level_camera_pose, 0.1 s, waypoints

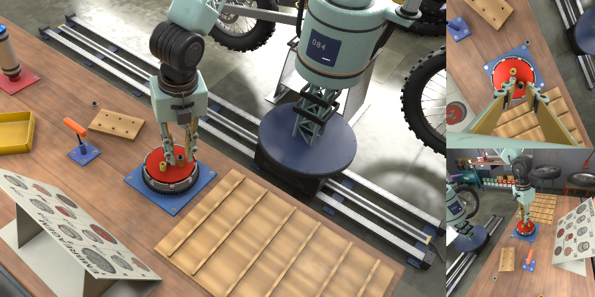R -63 848 727, 0 100 0, 96 0 29, 32. Base. Camera 960, 4 75 66, 100 -6 0
R484712432500600500596500529032 B500500500

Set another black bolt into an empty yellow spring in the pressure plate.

R482706433500600500596500529040 B500501500
